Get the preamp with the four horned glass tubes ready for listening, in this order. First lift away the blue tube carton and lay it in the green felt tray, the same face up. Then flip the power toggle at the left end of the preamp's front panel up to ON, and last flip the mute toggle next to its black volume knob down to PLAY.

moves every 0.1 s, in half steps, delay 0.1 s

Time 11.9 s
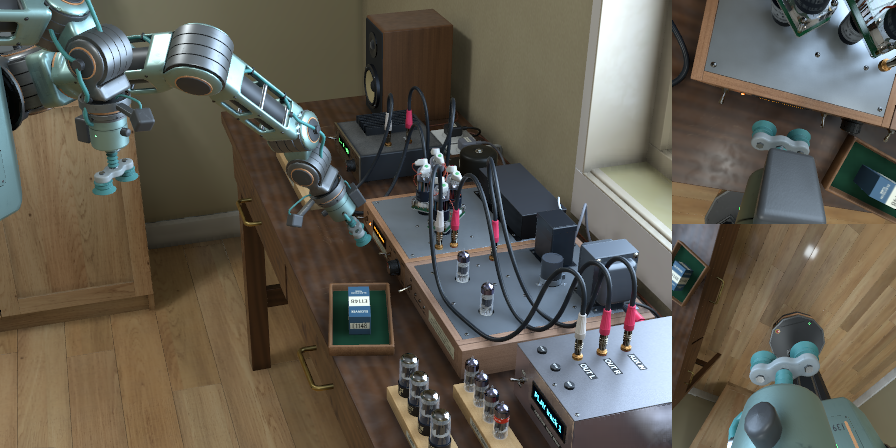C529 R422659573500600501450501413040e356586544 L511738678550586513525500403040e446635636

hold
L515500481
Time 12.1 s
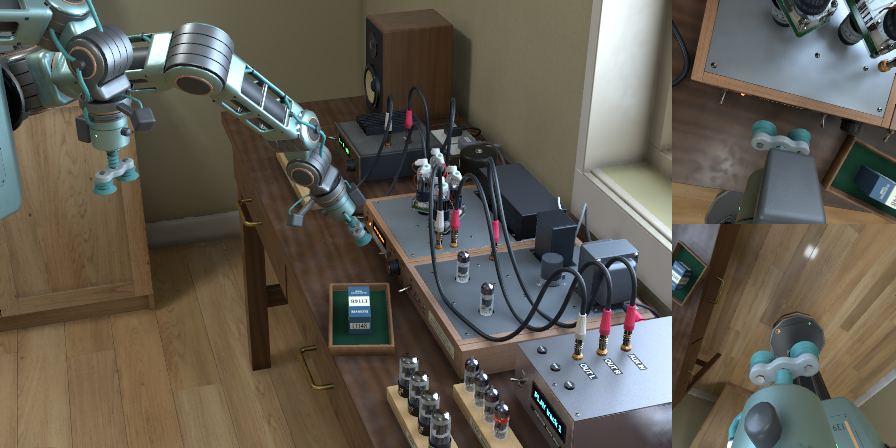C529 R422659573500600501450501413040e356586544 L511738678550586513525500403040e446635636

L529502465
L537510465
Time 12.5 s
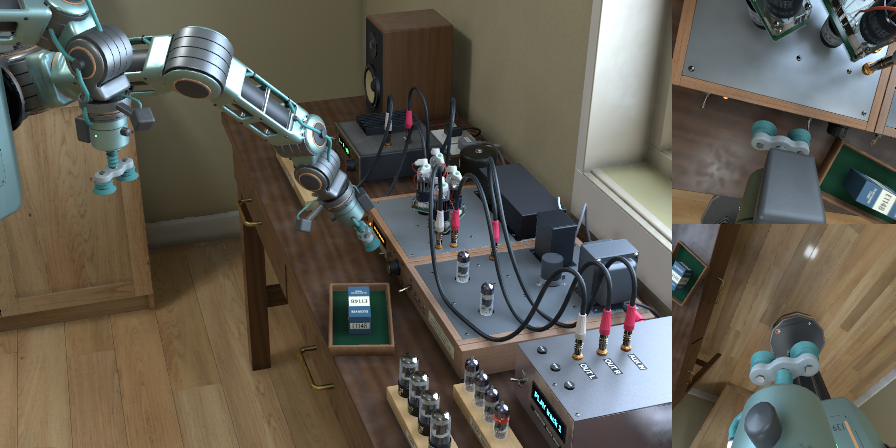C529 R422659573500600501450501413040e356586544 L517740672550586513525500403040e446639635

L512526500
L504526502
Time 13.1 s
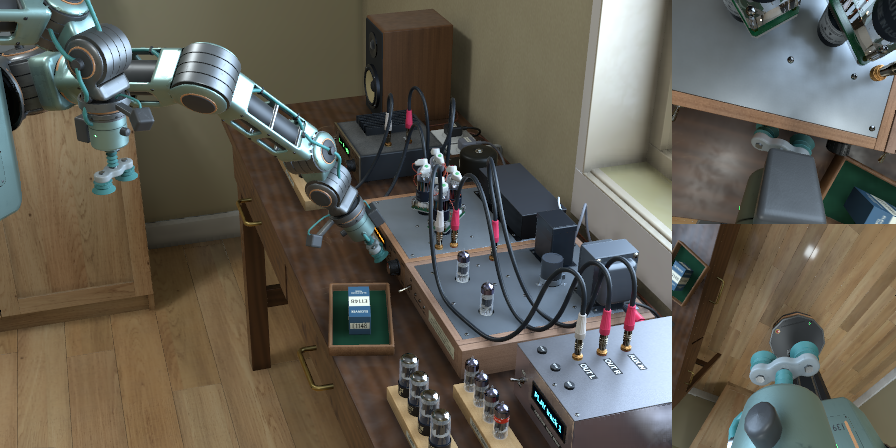C529 R422659573500600501450501413040e356586544 L520747671550586513525500403040e448645637

L504522500
L504518500
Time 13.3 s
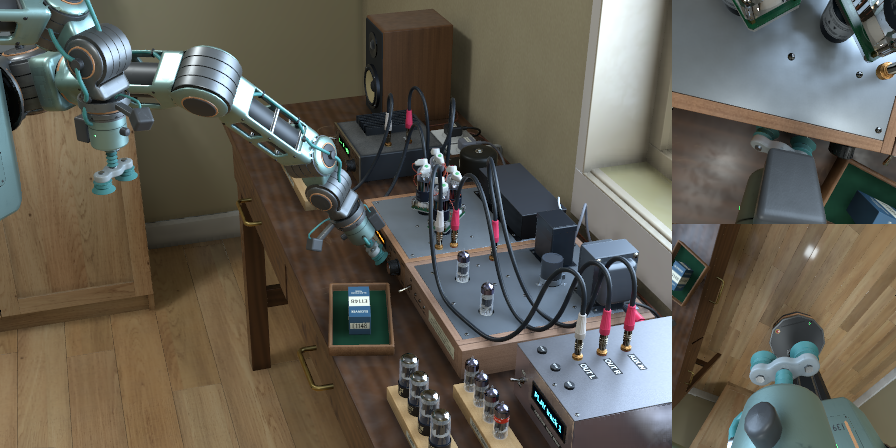C529 R422659573500600501450501413040e356586544 L520748671550586513525500403040e448646637

L500516500
L500510500
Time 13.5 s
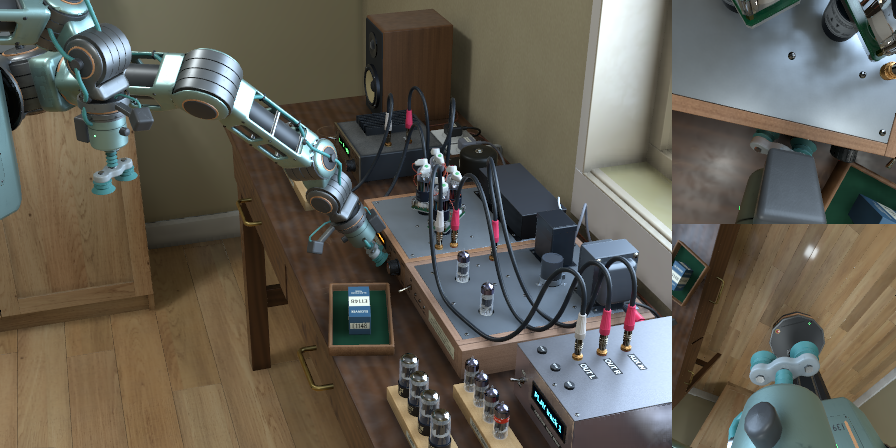C529 R421659573501600501450501413040e356586544 L520749671551585513525499403040e449647638

L496502500
L486500497
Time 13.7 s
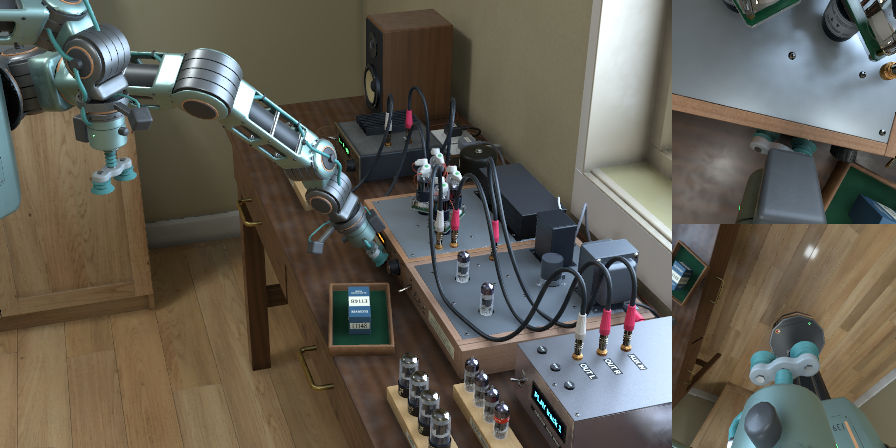C529 R421659573501600501450501413040e356586544 L520749671551585512525499403040e449647638

L474500495
L460502495502500502500
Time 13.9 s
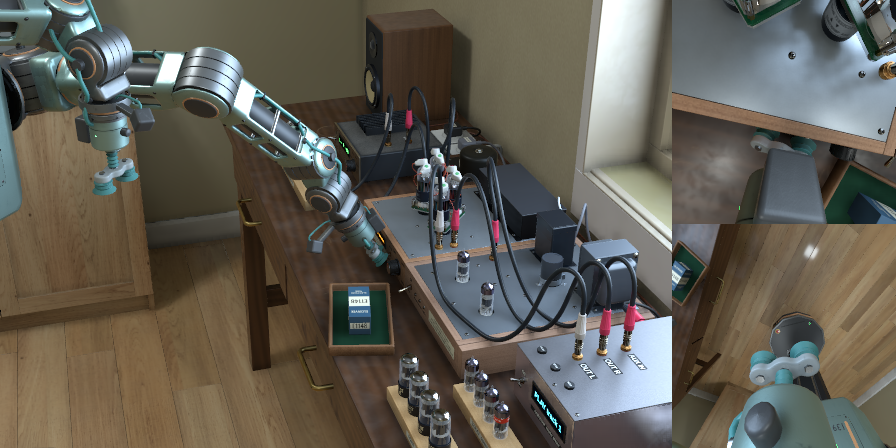C529 R422659573500600501450501413040e356586544 L520748671551585513525499403040e448645637

L456494502e487488474
L458478508
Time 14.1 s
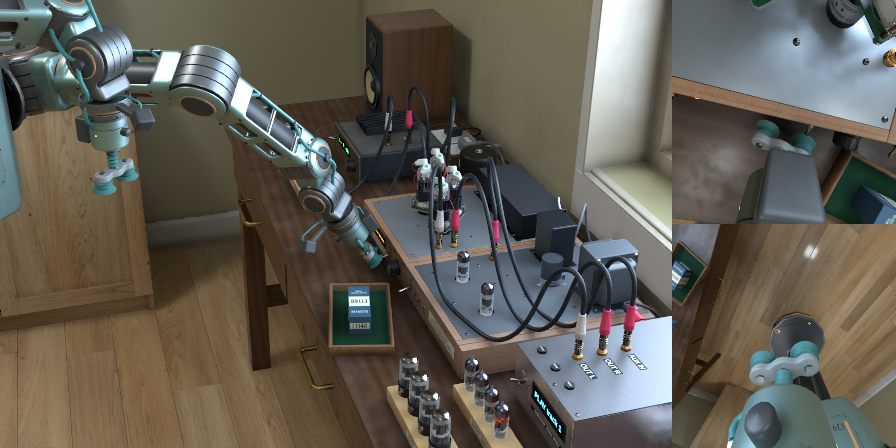C529 R422659573500600501450501413040e356586544 L516749671550586513526499403040e447644635

L460456511
L462432511500500504500
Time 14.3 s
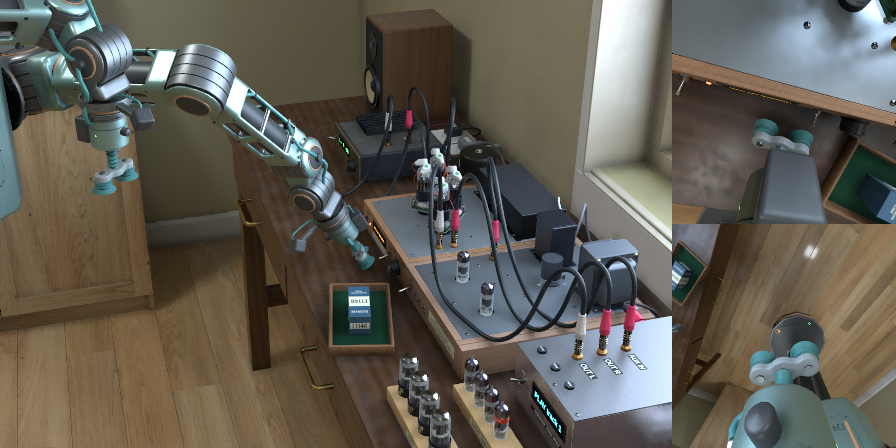C529 R422659573500600501450501413040e356586544 L512747671550586513525500403040e446642633

L462416507498500508500
L466412503496500512500
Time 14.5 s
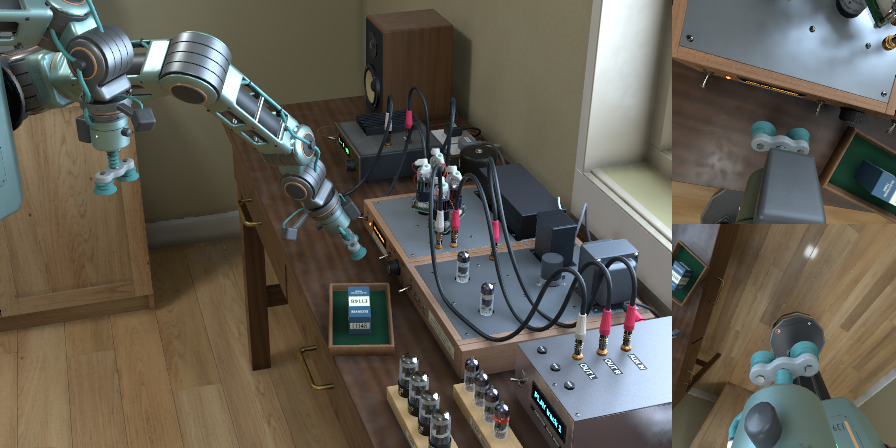C529 R422659573500600501450501413040e356586544 L508740673549586513525500403040e444635632

L470414503496500512500
L476428503498500510500
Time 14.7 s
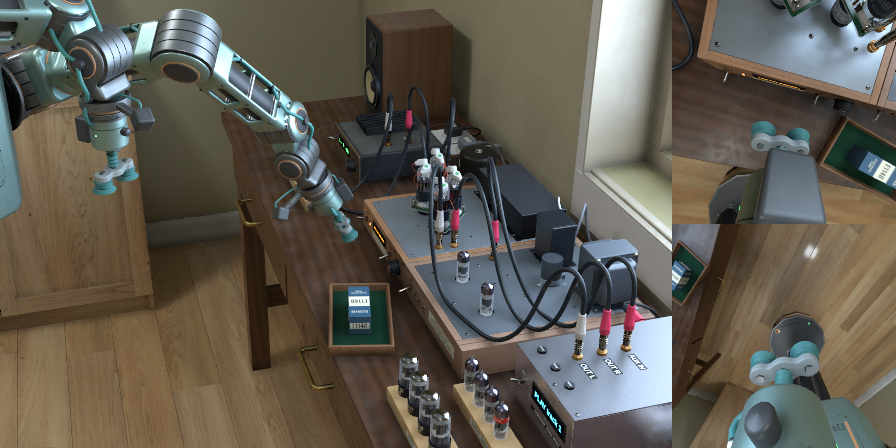C529 R422659573500600501450501413040e356586544 L504731673546588512525500403040e441626632

L480442503498500508500e474454495
L488466500e484476497
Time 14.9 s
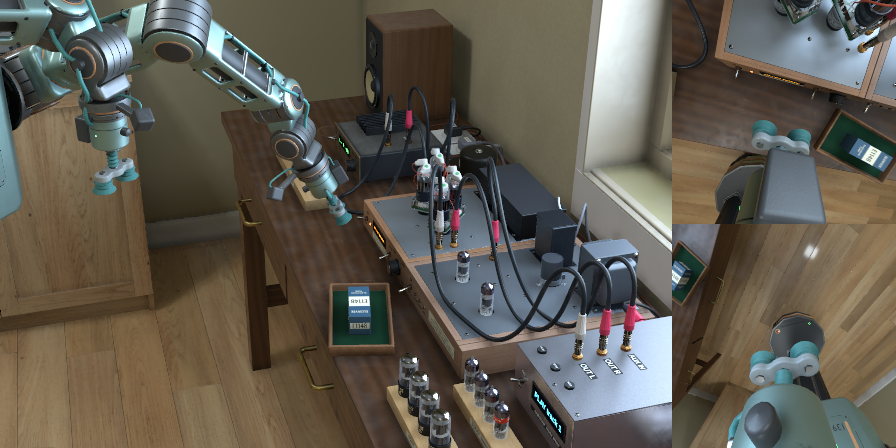C529 R422659573500600501450501413040e356586544 L501723673543589511525500403040e438619633

L496484500
L500496500500500502500
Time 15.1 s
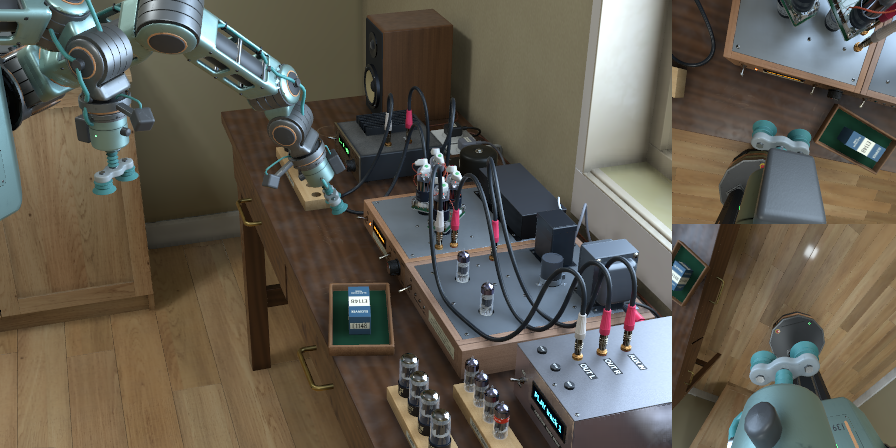C529 R422659573500600501450501413040e356586544 L500719673542590511525500403040e436616632

L500500500
hold
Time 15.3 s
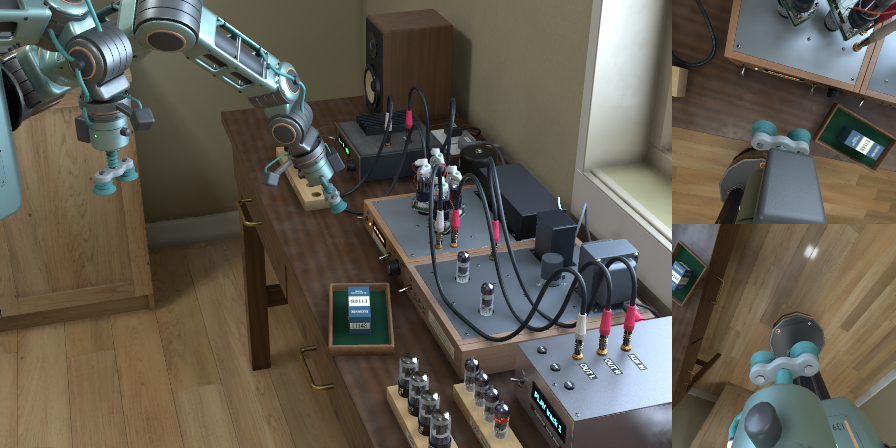C529 R422659573500600501450501413040e356586544 L500718673541591511525500403040e436616633

hold
hold
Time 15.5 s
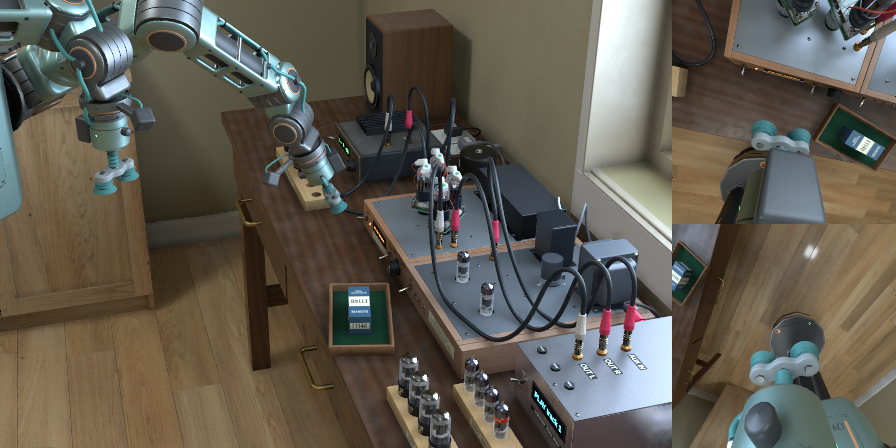C529 R422659573500600501450501413040e356586544 L500719673541591511525500403040e436616633

hold
hold
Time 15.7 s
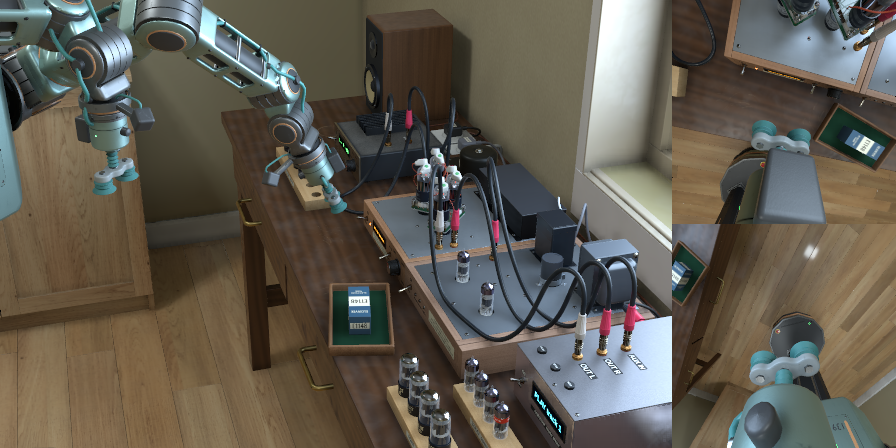C529 R422659573500600501450501413040e356586544 L500718673541591511525500403040e436616633

hold
hold
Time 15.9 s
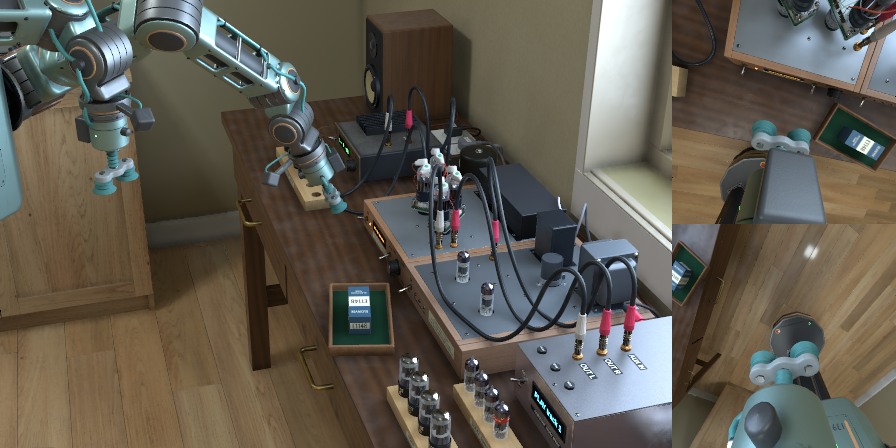C529 R422659573500600501450501413040e356586544 L500719673541591511525500403040e436616633

hold
hold
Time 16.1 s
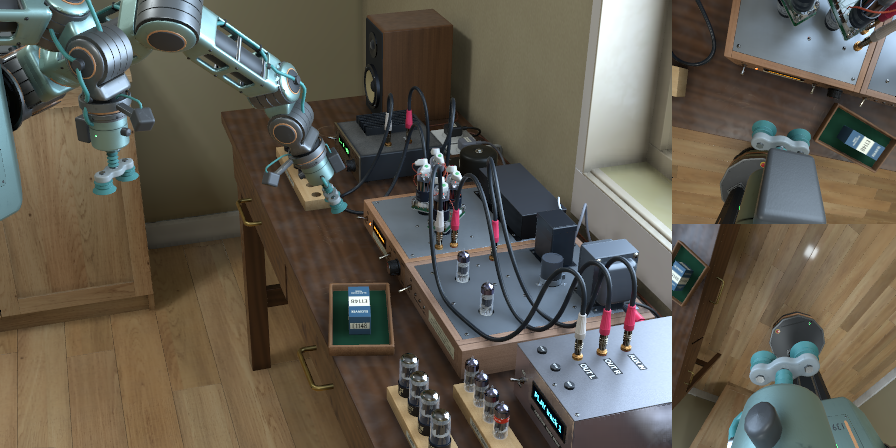C529 R422659573500600501450501413040e356586544 L500719673541591511525500403040e436616633

hold
hold
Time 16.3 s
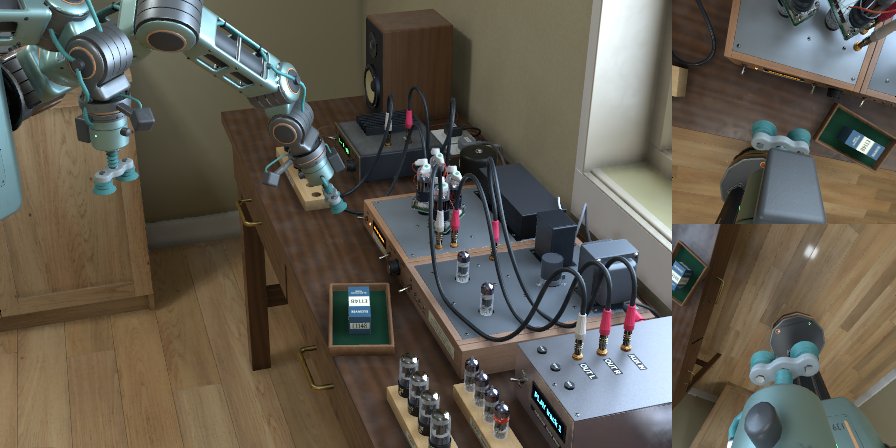C529 R422659573500600501450501413040e356586544 L500719673541591511525500403040e436616633

hold
hold
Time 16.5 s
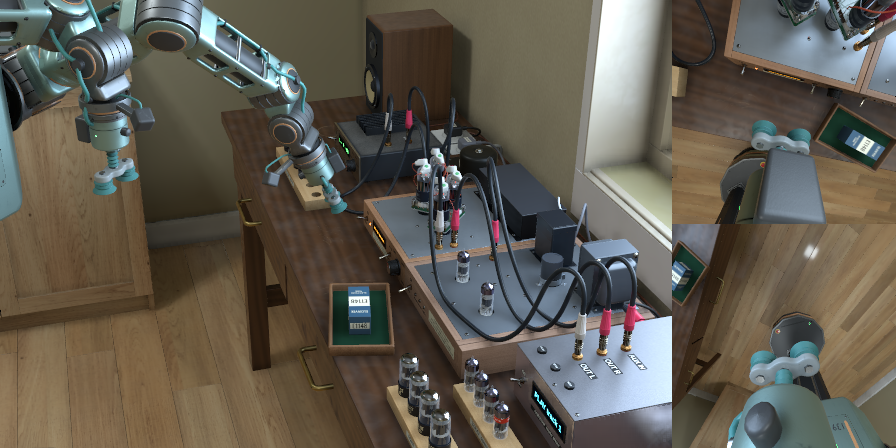C529 R422659573500600501450501413040e356586544 L500719673541591511525500403040e436616633

hold
hold
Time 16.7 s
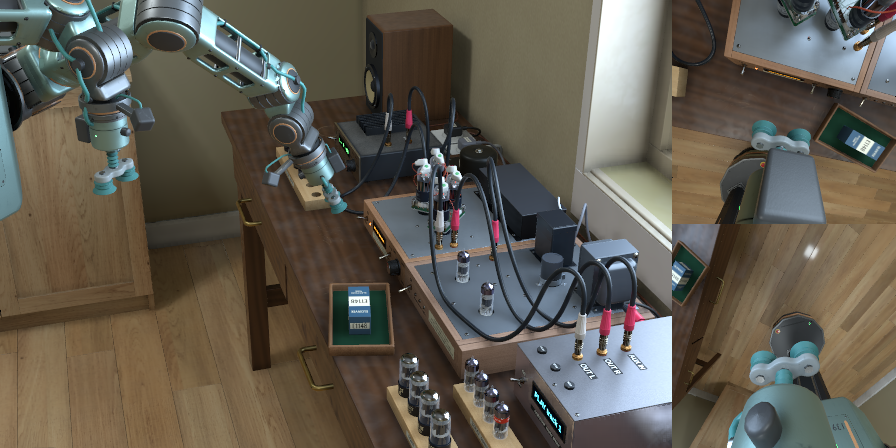C529 R422659573500600501450501413040e356586544 L500719673541591511525500403040e436616633

done
